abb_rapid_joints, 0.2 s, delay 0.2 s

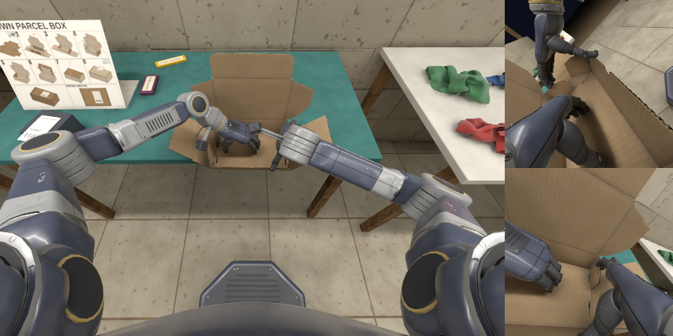R joints 37 56 -89 108 17 -87 88, 498 -84 845, 12 18 -98, 94 -33 6, 96, tips 14 -37 106, 21 130 107, 4 131 107, -13 130 104, -31 125 83. L joints 30 72 -94 70 104 -54 -64, 529 42 796, 11 -1 -99, 2 100 -1, 86, tips 14 4 124, 21 -96 125, 4 -96 125, -12 -98 122, -28 -97 106. Torso joints 521. Base. Head 0 58. Camera 98 0 1368, 53 0 -85, 0 -100 0
T_ROB_R: MoveAbsJ [36.7,55.6,-89.2,107.8,17.5,-86.7,88.1], vmax, fine, tool0;
T_ROB_R: g_MoveTo 96.0;
T_ROB_R: Set_thumb [13.8,-36.8,105.5];
T_ROB_R: Set_index [21.1,129.7,107.3];
T_ROB_R: Set_middle [4.3,131.1,107.5];
T_ROB_R: Set_ring [-12.7,130.5,104.2];
T_ROB_R: Set_little [-31.0,125.2,82.9];
T_ROB_L: MoveAbsJ [30.1,71.5,-94.0,70.0,104.2,-53.9,-63.9], vmax, fine, tool0;
T_ROB_L: g_MoveTo 85.6;
T_ROB_L: Set_thumb [14.3,4.4,124.3];
T_ROB_L: Set_index [20.8,-96.4,125.2];
T_ROB_L: Set_middle [4.3,-96.1,125.1];
T_ROB_L: Set_ring [-12.1,-97.7,121.7];
T_ROB_L: Set_little [-28.1,-97.0,106.2];
Set_torso [520.9];
Set_base [0.0,0.0,0.0];
Set_head [0.0,57.9];

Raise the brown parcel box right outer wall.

T_ROB_R: MoveAbsJ [23.0,54.7,-81.7,98.7,15.0,-98.5,100.7], vmax, fine, tool0;
T_ROB_R: Set_thumb [15.4,-36.6,106.1];
T_ROB_R: Set_index [21.2,130.2,106.9];
T_ROB_R: Set_middle [3.2,125.5,111.0];
T_ROB_R: Set_ring [-12.6,130.6,104.1];
T_ROB_L: MoveAbsJ [29.6,70.7,-94.5,68.7,103.9,-53.7,-64.8], vmax, fine, tool0;
T_ROB_L: g_MoveTo 83.1;
T_ROB_L: Set_thumb [14.6,2.3,124.7];
T_ROB_L: Set_index [21.5,-96.1,125.4];
T_ROB_L: Set_middle [4.3,-96.3,125.1];
T_ROB_L: Set_ring [-12.2,-97.5,121.7];
T_ROB_L: Set_little [-28.2,-97.7,106.2];
Set_torso [519.9];
Set_head [-0.1,57.9];
